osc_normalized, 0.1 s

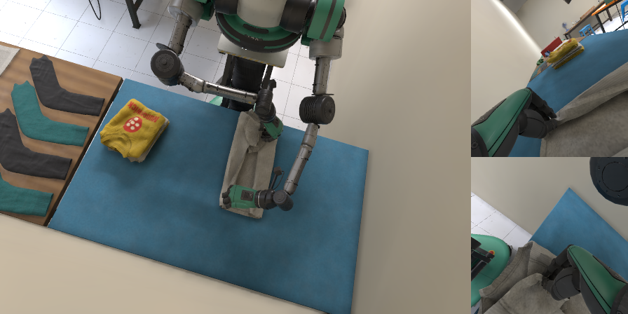R 333 131 48, -2 -30 -95, 4 95 -30, 0, tips 16 35 124, 21 48 125, 4 46 125, -13 47 122, -28 49 109. L 620 64 33, 2 -34 -94, -5 94 -34, 0, tips 15 -38 125, 21 -52 126, 3 -50 126, -13 -47 122, -28 -49 109. Base. Camera 854 52 1031, -36 0 -93, -25 96 9

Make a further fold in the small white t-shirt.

[0.000, 0.000, 0.000, 0.000, 0.000, 0.000, 1.00, 0.000, 0.000, 0.000, 0.000, 0.000, 0.000, 0.000, 0.000, 0.000, 0.000, 0.000, 0.000, 0.000, 0.000, 0.000, 0.001, 0.002, -0.004, 0.000, 0.000, 0.000, 1.00, 0.000, 0.000, 0.000, 0.000, 0.000, 0.000, 0.000, 0.000, 0.000, 0.000, 0.000, 0.000, 0.000, 0.000, 0.000, 0.000, 0.000, 0.000]
